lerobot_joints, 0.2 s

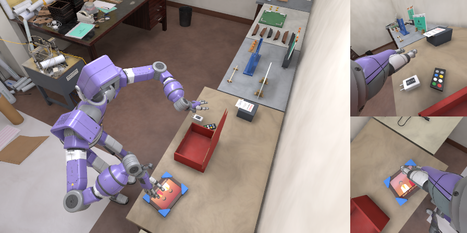R joints 57 61 -24 126 64 -95 141, 470 -233 148, 35 66 -66, 15 -74 -66, 38, tips 68 88 86, 33 138 103, 5 146 110, -22 138 105. L joints 103 48 -92 99 36 -95 131, 588 301 83, 30 2 -95, -29 -95 -11, 45, tips 69 -88 87, 34 -142 98, 6 -152 103, -22 -141 102. Torso joints 439. Base. Camera 676 -709 1269, -15 62 -77, 97 25 1
{"right_j1.pos": 57.4, "right_j2.pos": 61.1, "right_j3.pos": -23.5, "right_j4.pos": 126.5, "right_j5.pos": 64.1, "right_j6.pos": -94.7, "right_j7.pos": 141.1, "right_grip.pos": 40, "right_thumb_x.pos": 68.2, "right_thumb_y.pos": 88.3, "right_thumb_z.pos": 86.3, "right_index_x.pos": 33.4, "right_index_y.pos": 137.9, "right_index_z.pos": 102.7, "right_middle_x.pos": 5.4, "right_middle_y.pos": 145.6, "right_middle_z.pos": 110.0, "right_ring_x.pos": -22.0, "right_ring_y.pos": 137.8, "right_ring_z.pos": 104.8, "left_j1.pos": 102.9, "left_j2.pos": 48.2, "left_j3.pos": -91.6, "left_j4.pos": 98.6, "left_j5.pos": 36.4, "left_j6.pos": -94.9, "left_j7.pos": 130.6, "left_grip.pos": 46, "left_thumb_x.pos": 68.6, "left_thumb_y.pos": -87.6, "left_thumb_z.pos": 86.7, "left_index_x.pos": 33.9, "left_index_y.pos": -141.9, "left_index_z.pos": 98.4, "left_middle_x.pos": 5.5, "left_middle_y.pos": -152.4, "left_middle_z.pos": 103.4, "left_ring_x.pos": -22.2, "left_ring_y.pos": -141.3, "left_ring_z.pos": 101.8, "t1.pos": 439.4, "forward.pos": 0.0, "left.pos": 0.0, "turn_left.pos": 0.0}

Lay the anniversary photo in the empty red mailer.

{"right_j1.pos": 56.4, "right_j2.pos": 62.9, "right_j3.pos": -22.0, "right_j4.pos": 123.8, "right_j5.pos": 63.2, "right_j6.pos": -94.3, "right_j7.pos": 143.1, "right_grip.pos": 39, "right_thumb_x.pos": 69.2, "right_thumb_y.pos": 87.3, "right_thumb_z.pos": 86.3, "right_index_x.pos": 33.4, "right_index_y.pos": 136.9, "right_index_z.pos": 102.7, "right_middle_x.pos": 5.4, "right_middle_y.pos": 147.6, "right_middle_z.pos": 109.0, "right_ring_x.pos": -22.0, "right_ring_y.pos": 138.8, "right_ring_z.pos": 103.8, "left_j1.pos": 104.6, "left_j2.pos": 46.1, "left_j3.pos": -89.1, "left_j4.pos": 100.8, "left_j5.pos": 40.6, "left_j6.pos": -94.1, "left_j7.pos": 130.5, "left_grip.pos": 42, "left_thumb_x.pos": 68.7, "left_thumb_y.pos": -87.6, "left_thumb_z.pos": 86.6, "left_index_x.pos": 32.9, "left_index_y.pos": -137.9, "left_index_z.pos": 102.4, "left_middle_x.pos": 5.5, "left_middle_y.pos": -147.4, "left_middle_z.pos": 108.4, "left_ring_x.pos": -22.2, "left_ring_y.pos": -140.3, "left_ring_z.pos": 101.8, "t1.pos": 439.8, "forward.pos": 0.0, "left.pos": 0.0, "turn_left.pos": 0.0}
